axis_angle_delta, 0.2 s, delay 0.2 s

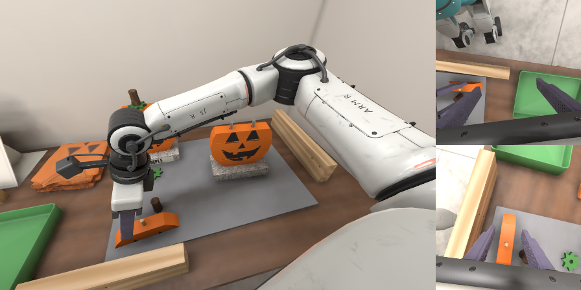R 415 54 91, 5 32 -94, 99 -17 0, 60. L 360 255 259, 0 0 -100, 0 100 0, 128. Base. Head -30 41. Camera 143 -42 494, 66 -38 -65, -50 -87 0

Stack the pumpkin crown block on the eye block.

right position: 0.0 0.0 -2.1; rotation: 0.26 -0.36 -0.90 0.2
left position: 0.0 0.0 0.0
